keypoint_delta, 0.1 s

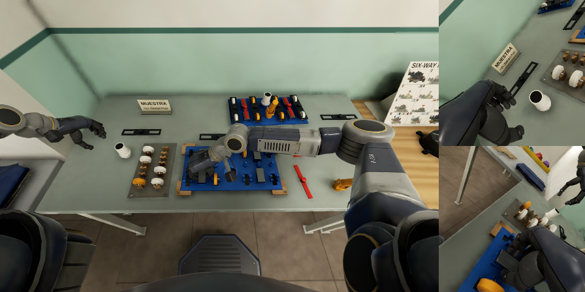R -68 573 262, -4 100 0, -99 -4 -10, 29, tips 15 22 125, 21 67 126, 4 67 126, -13 65 123, -27 63 109. L -456 486 363, 0 100 0, -37 0 -93, 40, tips 15 -19 124, 21 -74 126, 4 -74 126, -13 -75 121, -27 -77 110. Base. Head 0 55. Camera 1445, 0 82 57, 100 0 0

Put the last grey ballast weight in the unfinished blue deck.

R500491501525500502478499498t500487500i500516500m500516500r501514499l499520500 L516500488482499505518499495t500500500i500500500m500500500r500500500l500500500 B500500500 E500500
